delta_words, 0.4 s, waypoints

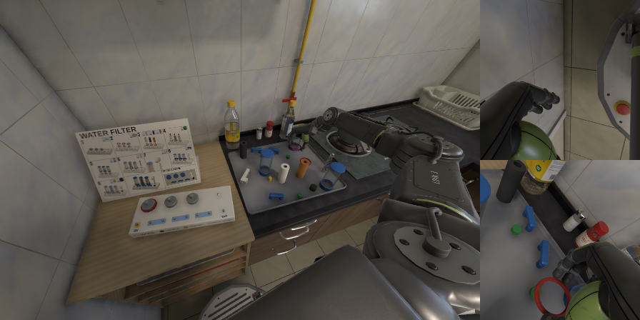R 277 508 608, 1 100 0, -64 1 76, 46, tips 15 16 124, 24 77 125, 6 77 125, -10 41 64, -22 39 58. L -237 956 -185, 54 61 -59, 69 -71 -10, 96, tips 15 12 123, 21 -106 124, 4 -106 125, -13 -107 122, -28 -104 102. Base. Head -25 45. Camera 1443, 0 71 71, 100 0 0

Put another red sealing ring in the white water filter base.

R left 23 up 90 near 9 ccw 3 close 2t500501500i500499500m500499500r500500500l500500500 L left 1 B500500500 E501500
